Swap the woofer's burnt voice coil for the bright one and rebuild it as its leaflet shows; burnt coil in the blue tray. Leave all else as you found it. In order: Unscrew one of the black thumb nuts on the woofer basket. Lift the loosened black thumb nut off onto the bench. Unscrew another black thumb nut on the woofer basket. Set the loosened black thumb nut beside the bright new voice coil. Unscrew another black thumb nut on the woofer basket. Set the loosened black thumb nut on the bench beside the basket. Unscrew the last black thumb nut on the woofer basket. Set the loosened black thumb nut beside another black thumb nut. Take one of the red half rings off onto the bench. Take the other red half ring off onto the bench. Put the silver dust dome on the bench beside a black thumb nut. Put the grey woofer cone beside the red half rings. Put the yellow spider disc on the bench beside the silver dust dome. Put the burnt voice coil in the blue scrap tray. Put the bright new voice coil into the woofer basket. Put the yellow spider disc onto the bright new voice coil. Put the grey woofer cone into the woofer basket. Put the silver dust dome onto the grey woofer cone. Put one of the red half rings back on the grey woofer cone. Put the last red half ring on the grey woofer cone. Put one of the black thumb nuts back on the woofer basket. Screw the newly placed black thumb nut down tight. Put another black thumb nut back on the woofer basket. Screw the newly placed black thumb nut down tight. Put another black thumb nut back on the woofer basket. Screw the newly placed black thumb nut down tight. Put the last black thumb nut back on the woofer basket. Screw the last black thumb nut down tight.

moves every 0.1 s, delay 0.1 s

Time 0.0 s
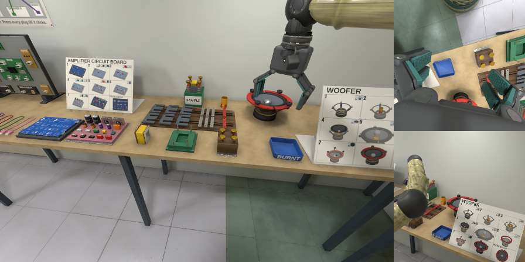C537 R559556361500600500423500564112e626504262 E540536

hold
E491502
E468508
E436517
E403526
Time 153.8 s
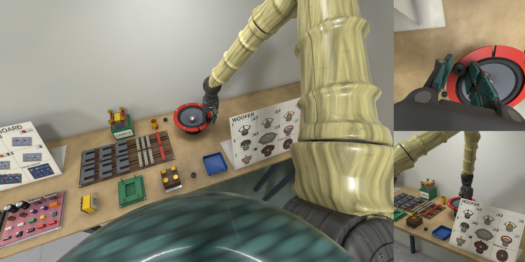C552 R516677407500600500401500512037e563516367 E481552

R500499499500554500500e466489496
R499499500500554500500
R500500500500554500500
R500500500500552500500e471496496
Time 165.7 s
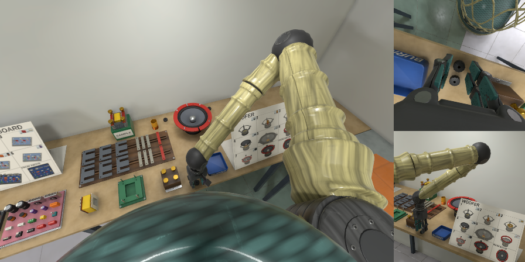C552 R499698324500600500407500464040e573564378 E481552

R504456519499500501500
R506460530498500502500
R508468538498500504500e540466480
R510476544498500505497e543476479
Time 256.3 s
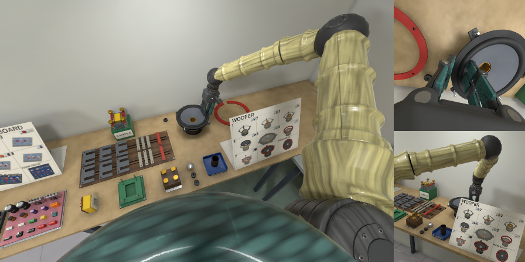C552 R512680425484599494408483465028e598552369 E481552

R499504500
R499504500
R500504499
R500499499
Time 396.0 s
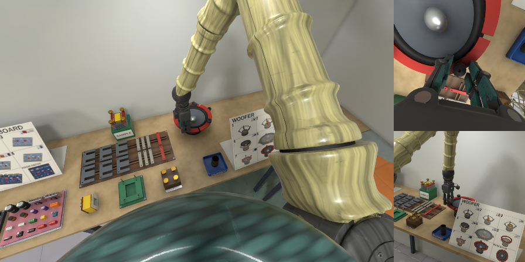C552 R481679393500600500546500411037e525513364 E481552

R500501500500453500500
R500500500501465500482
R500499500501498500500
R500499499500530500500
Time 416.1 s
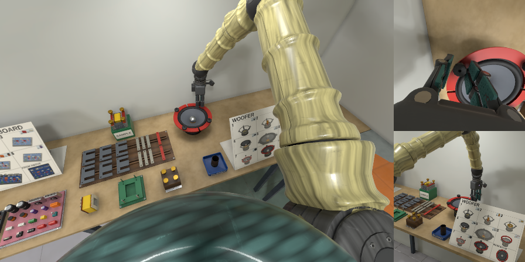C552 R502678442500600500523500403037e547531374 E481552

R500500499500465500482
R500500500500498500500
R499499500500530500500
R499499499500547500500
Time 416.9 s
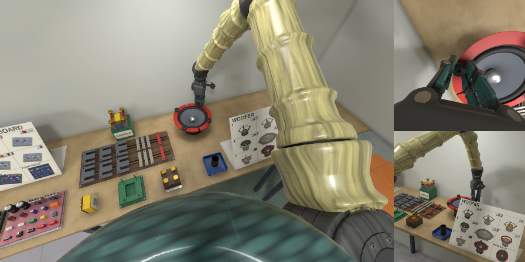C552 R502678442499600500461500408024e539529373 E481552

R499499500500555500500
R499499500500555499500
R499499500500554500500
R499499500500554500500
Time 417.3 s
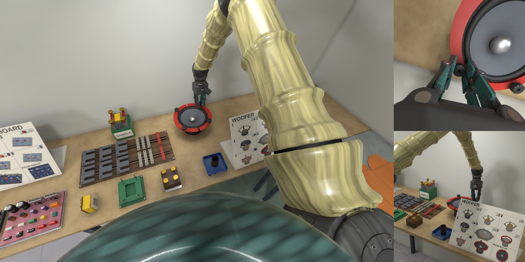C552 R502678442500600500405500468024e525527370 E481552

R499499500500555500500
R499499500500555500500
R499499500500554499500
R499499500500554499500
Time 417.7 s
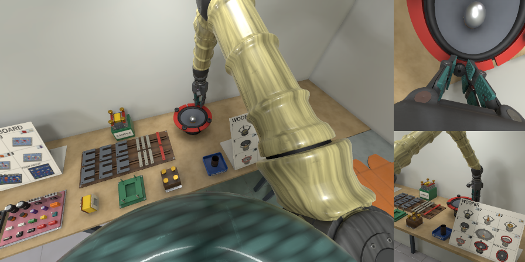C552 R502678442500600500413500549024e512527366 E481552

R499499500500554500500
R499499500500554500500
R499499499500553500500
R499499499500547500500
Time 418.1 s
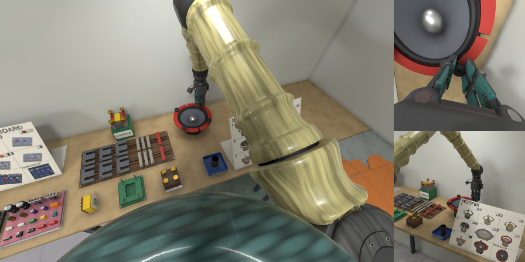C552 R502678442500600500487500599023e496531362 E481552

R499499499500538500500
R499499499500522500500
hold
R499499499500501500500
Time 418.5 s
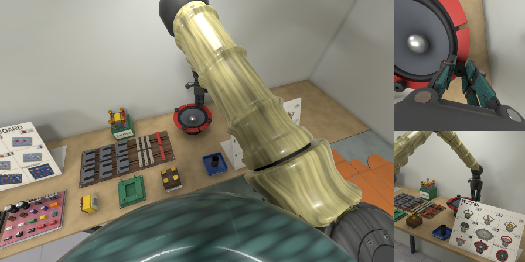C552 R502678442500600500524500597023e491533360 E481552

hold
hold
R499499499500500500500
hold
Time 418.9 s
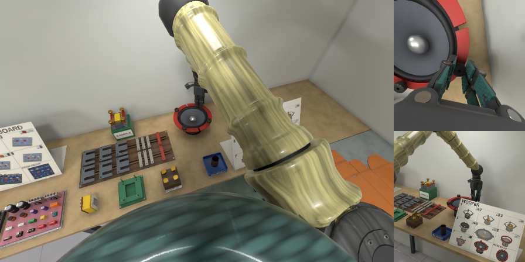C552 R502678442500600500525500597023e491533360 E481552

hold
hold
R499499500500479500513
R499499500500459500500
R500499500500450500500
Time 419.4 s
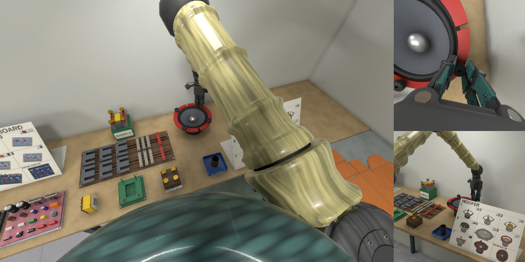C552 R502678442500600500513500599024e493532360 E481552

R501499499500446499500
R500499499500445500500
R500500499500445500500
R501500500500446500500
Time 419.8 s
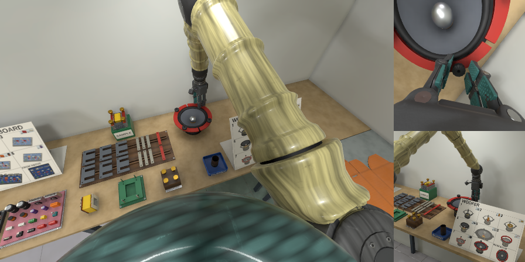C552 R502678442500600500438500579037e504528364 E481552

R500500500500446500500
R500499500500445500500
R500499500500445500500
R500499500500446500500
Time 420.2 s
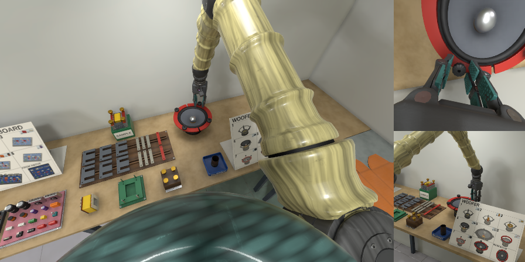C552 R502678442500600500400500507037e517526368 E481552

R500500500500446500500
R500500500500446500500
R500500500500446499500
R500500499500446499500
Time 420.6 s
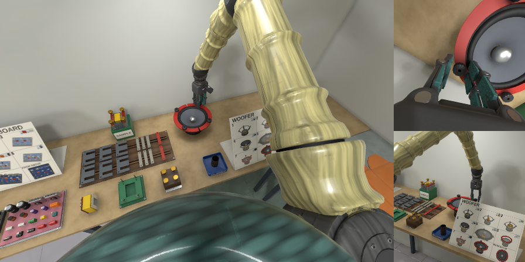C552 R502678442500600500428500430037e531527371 E481552

R500500499500446500500
R500499500500446500500
R501499500500447500500
R500500500500453500500
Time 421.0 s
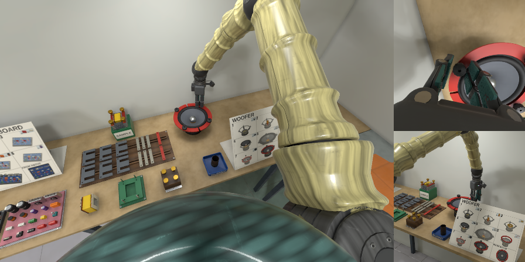C552 R502678442500600500503500400037e543530373 E481552

R500501499500465500482
R500500499500497500500
R499499499500530501500
R498499500500548500500
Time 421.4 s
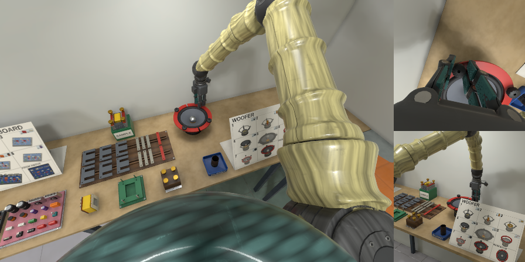C552 R502678442500600500546500411025e549532374 E481552

R498499500500554500500
R498499500500555500492
R499499500500555500500
R499498500500555500500
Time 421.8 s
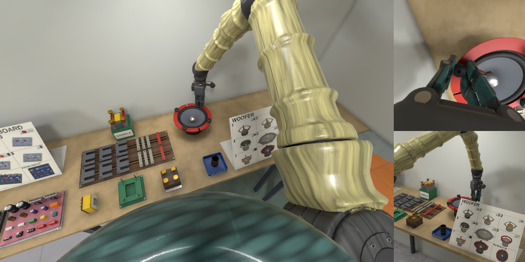C552 R502678442500600500471500404025e538529373 E481552

R499498501500555500500
R499498501500555500500
R499498501500556500500
R499499501501556500500
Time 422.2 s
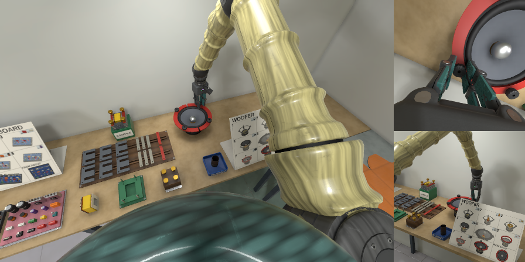C552 R502678442500600499405500467025e522527369 E481552

R499499501501555500500
R499499501500555500500
R499499501500555500500
R500499501500555500500
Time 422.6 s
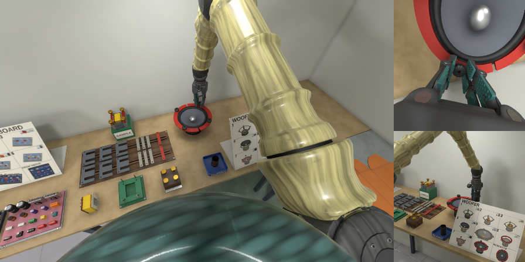C552 R502678442500600500408500539025e512527367 E481552

R500499501500555500500
R500499500501554499500
R500499500500553499500
R500499500500547500500
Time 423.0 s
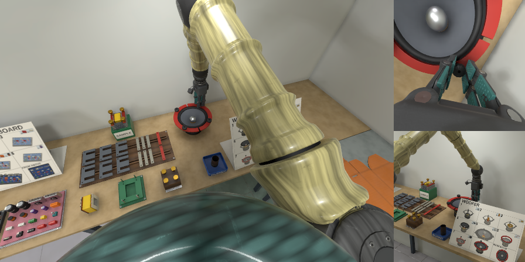C552 R502678442500600500477500597025e496531362 E481552

R500499500500535499512
R500499499500503499500
R500499499500470500500
R501499500500453500500
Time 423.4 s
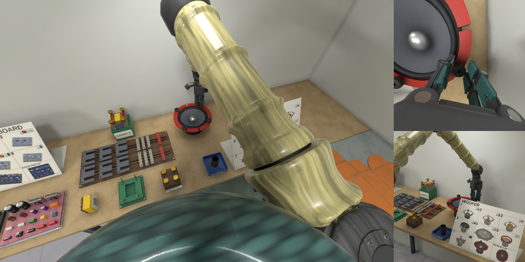C552 R502678442500600500510500599037e493532360 E481552

R501500500500447500500
R500500500500446500500
R500499499500446500500
R500499500500445500500
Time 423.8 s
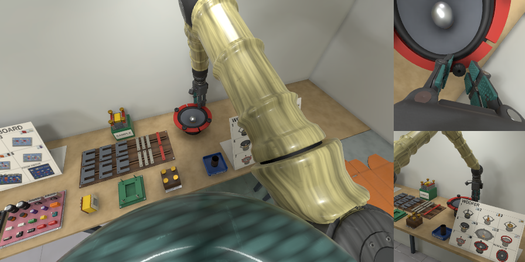C552 R502678442500600500439500579037e504529364 E481552

R500500500500445500500
R500500500500446500500
R500499500500446500500
R500499500500446500500
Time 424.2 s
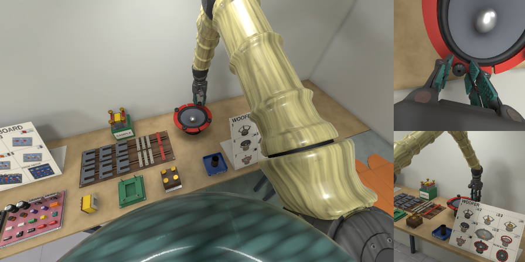C552 R502678442500600500400500506037e517527368 E481552

R500499500500446500500
R500500500500446500500
R500500500500446500500
R500500499500446500500
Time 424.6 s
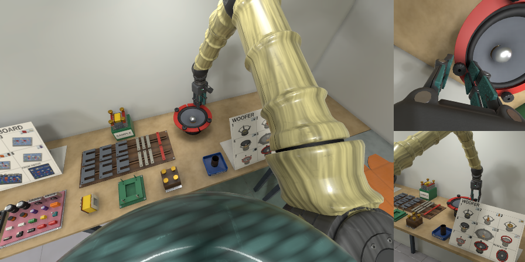C552 R502678442500600500428500431037e530527371 E481552

R500499499500446500500
R500499500500445500500
R500500500500447500500
R500501499500453500500
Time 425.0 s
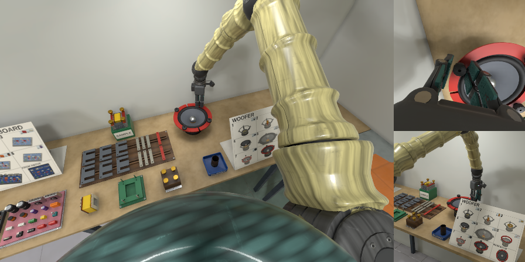C552 R502678442500600500503500400037e543530373 E481552

R500500499500465500482
R500499500500498500500
R499499500500530500500
R498499500500547500500
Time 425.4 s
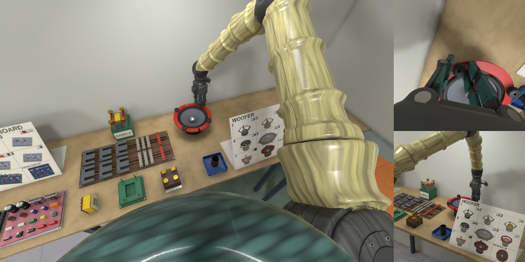C552 R502678442500600500545500411025e549532374 E481552

R499499500500553500500
R500499500500555500500
R500499500500555500494
R500499500501555500500
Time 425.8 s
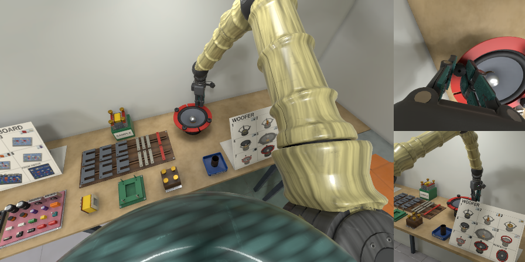C552 R502678442500600500470499404023e538529373 E481552

R499499500500555500500
R499499500500555499500
R499499500500554499500
R499499500500554500500
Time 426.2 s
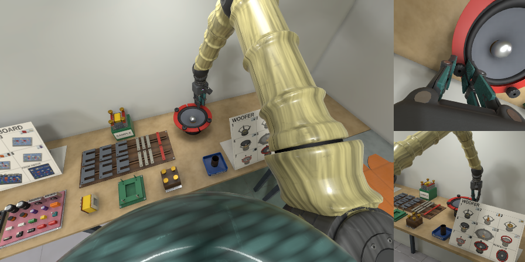C552 R502678442500600500409500459023e525527370 E481552

R499499500500554500500
R500499500500554500500
R499499500500555500500
R499499500500554499500
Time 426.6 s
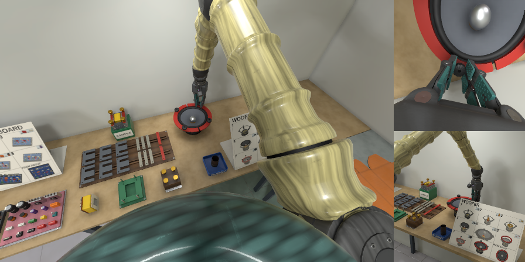C552 R502678442499600500413500549023e509528366 E481552

R499499500500554499500
R499499500500554500500
R499499499500553500500
R499499499500548499500
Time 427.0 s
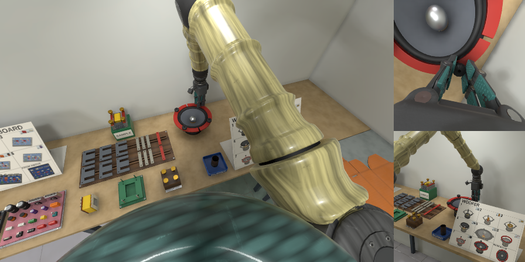C552 R502678442500600500467500595023e499530363 E481552

R499499499500539499500
R499499499500522500500
hold
hold
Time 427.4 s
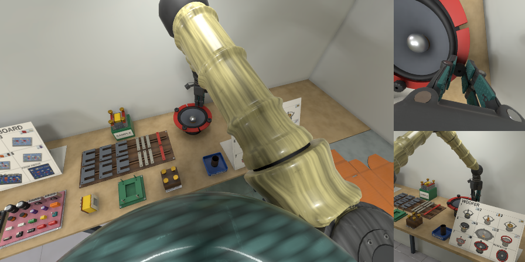C552 R502678442500600500523500597023e491533360 E481552

R500499499500480500514
R499499499500460500500
R500499500500450500500
R500499500500446500500
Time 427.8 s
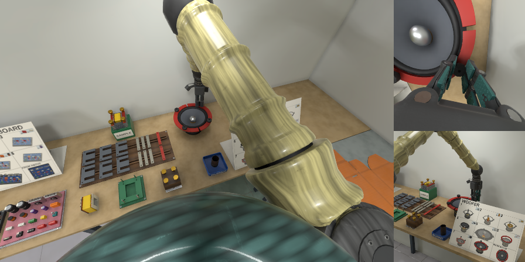C552 R502678442500600500496500600023e495532361 E481552

R500499500500444500500
R500499500500444500500
R500499500500445500500
R500500499500445500500
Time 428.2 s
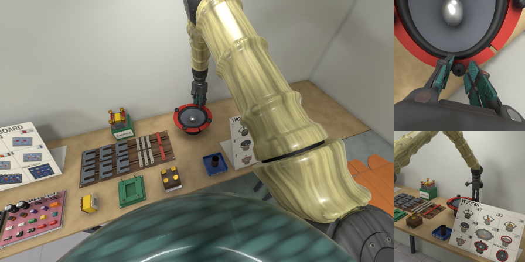C552 R502678442500600500423500564037e507528365 E481552

R500499499500446500500
R500499500500446500500
R500500500500446500500
R500500500500446500500
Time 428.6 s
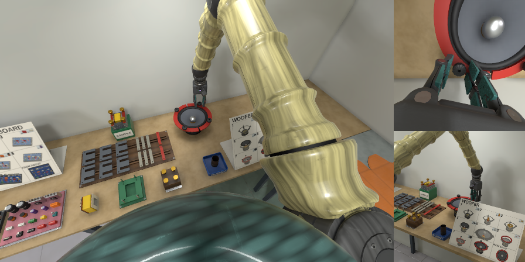C552 R502678442500600500401500486037e520527369 E481552

R500499500500446500500
R500499500500446500500
R500500499500446500500
R501500499500446499500
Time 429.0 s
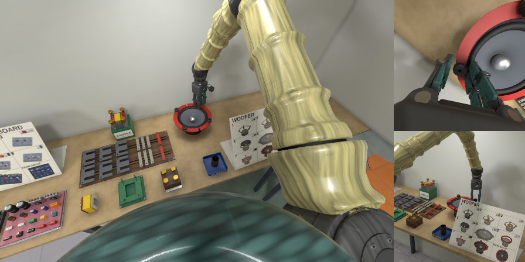C552 R502678442500600500453500412037e537528372 E481552

R500500500500446499500
R499500500500447500500
R500500499500453500500
R501500499500465500482
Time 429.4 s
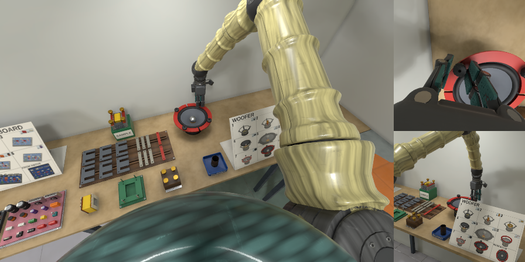C552 R502678442500600500523500403037e546531374 E481552

R500500500500497500500
R499499500500530501500
R498499499500548500500
R499499500500554500500
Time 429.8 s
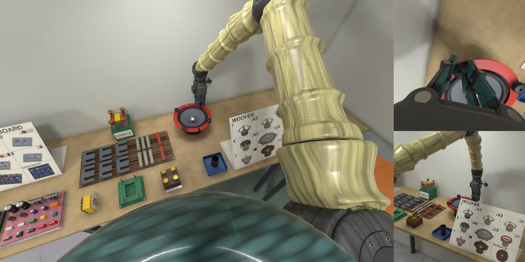C552 R502678442500600500531500405024e547532374 E481552

R499499500500554500494
R499499500500555500500
R499499500500555500500
R499499500500555500500
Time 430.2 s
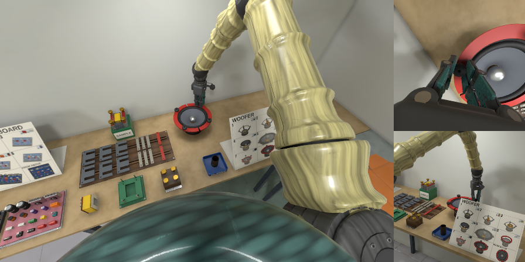C552 R502679442500600500451500413023e534528372 E481552

R499499500500554500500
R499499500500554500500
R499499501500554500500
R499499501500555500500
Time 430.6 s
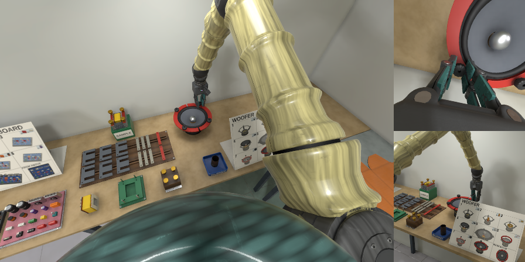C552 R502679442500600500403500478023e521527369 E481552

R499499500500555500500
R499499500500554500500
R499499500500554499500
R499499500500555499500
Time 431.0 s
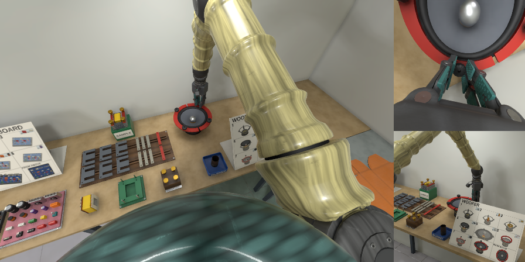C552 R502679442499600500418500557023e509528366 E481552

R499499500500554500500
R499499500500553500500
R500499500500547499500
R499499500500535499514
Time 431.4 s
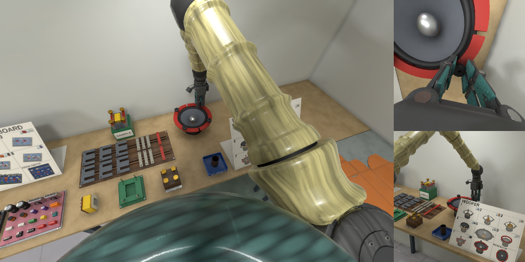C552 R502679442499600500487500599023e496531362 E481552

R499499499500503500500
R500499499500470500500
R502500499500453499500
R501500500500447499500
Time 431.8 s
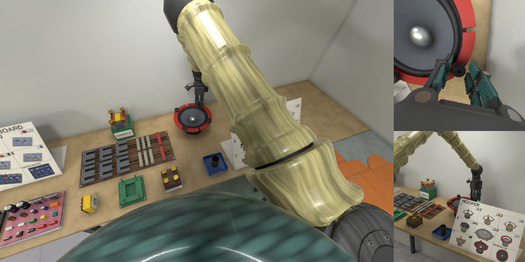C552 R502678442500600500486500599037e497531362 E481552

R500499500500445500500
R500499500500445500500
R500500500500446500500
R500500500500446500500
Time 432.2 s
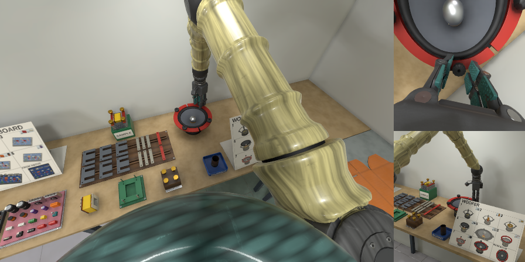C552 R502678442500600500423500564037e507528365 E481552

R500500500500446500500
R500499500500446500500
R500499500500446500500
R500499499500446500500
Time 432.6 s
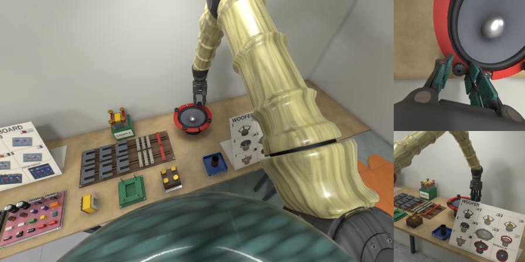C552 R502678442500600500401500486037e520527369 E481552

R500500499500446500500
R500500500500445500500
R500500500500445500500
R501500500500446500500
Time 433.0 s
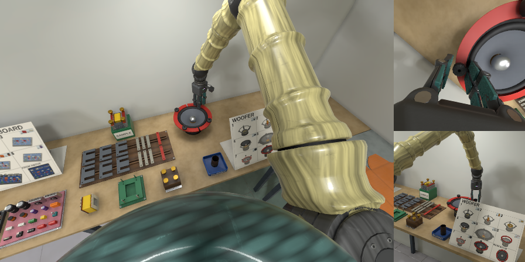C552 R502678442500600500444500417037e533528372 E481552

R500500500500446500500
R500500499500447500500
R500500499500453500500
R500500499500465500482
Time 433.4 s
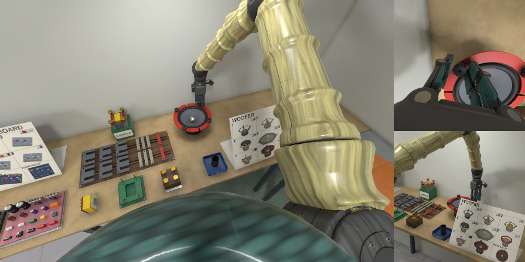C552 R502678442500600500532500405037e549533374 E481552

R500499500500498500500
R499499500500530500500
R499499500500547500500
R499499500501554500500
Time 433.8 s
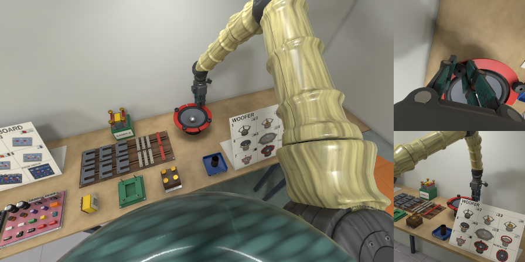C552 R502679442500600499531500405024e547532374 E481552

R499499500501556500494
R499499500500556500500
R499499500500555500500
R499499500500554499500
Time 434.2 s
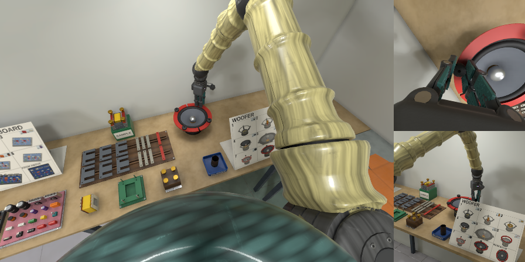C552 R502679442499600500451500413023e535528372 E481552

R499499500500554499500
R499499500500554500500
R499499500500555500500
R499499500500555500500
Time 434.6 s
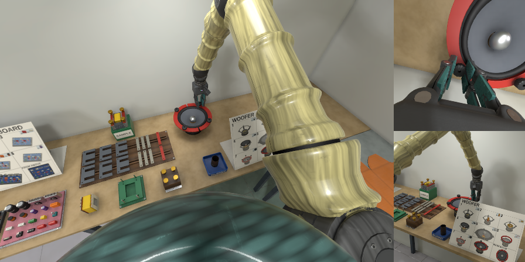C552 R502679442500600500401500488023e518527368 E481552

R499499500500554500500
R499499500500554500500
R499499500500554499500
R499499500500554499500
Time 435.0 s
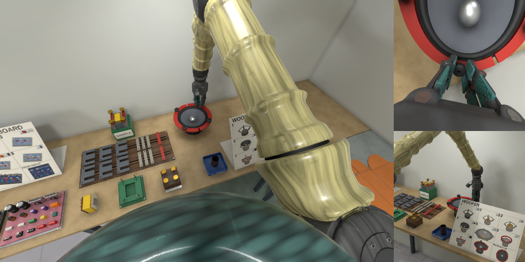C552 R502679442499600500425500566023e505529365 E481552

R499499500500554500500
R499499500500553500500
R499499500500547499500
R499499499500538499500
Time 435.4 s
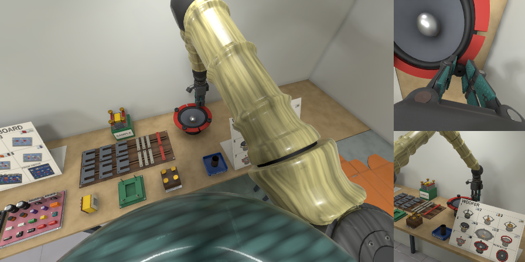C552 R502679442499600500487500599023e496531362 E481552

R499499499500522500500
R499499499500507500500
R500499499
hold
